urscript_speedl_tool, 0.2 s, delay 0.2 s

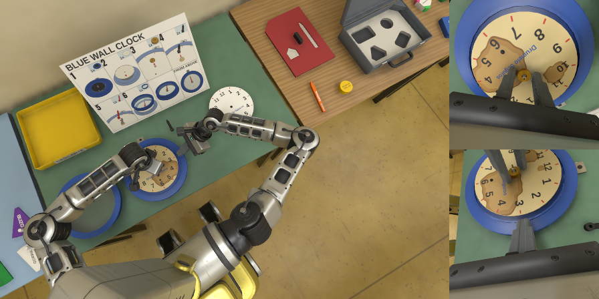R -162 932 216, -62 70 -36, -51 -1 86, 0. L -258 923 158, 0 100 0, -91 0 42, 30. Base. Camera 961, 0 97 24, 100 0 0

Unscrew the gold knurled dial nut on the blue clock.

speedl(in_tool([0.000, 0.000, 0.000, 0.00, 0.00, 0.00]), a=5) # right
rq_move(255) # right
speedl(in_tool([0.000, 0.000, 0.000, 0.00, 0.00, 0.00]), a=5) # left
rq_move(255) # left
set_base([0.000, 0.000, 0.00])
